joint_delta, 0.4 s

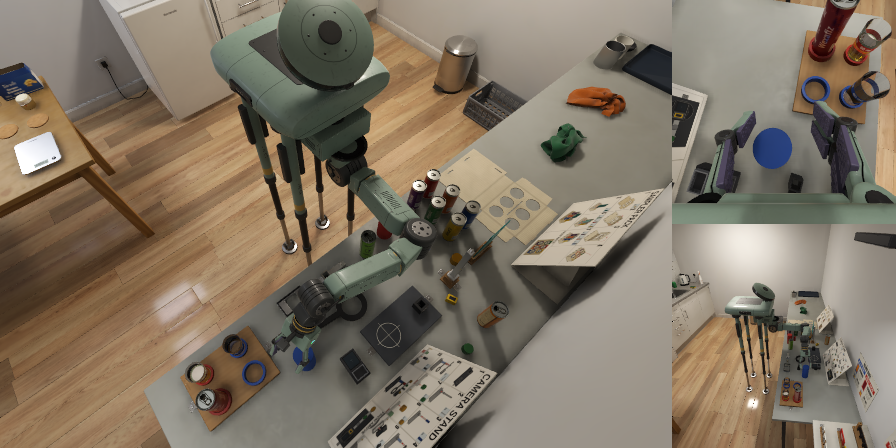R joints 1 94 75 98 96 74 -20, 586 -518 173, 10 -53 -84, -98 -18 0, 72. Torso joints 615. Base. Camera 792 -505 1167, -39 31 -87, 64 77 -1

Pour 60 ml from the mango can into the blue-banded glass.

R367476465562451537578516 T501 B500500500
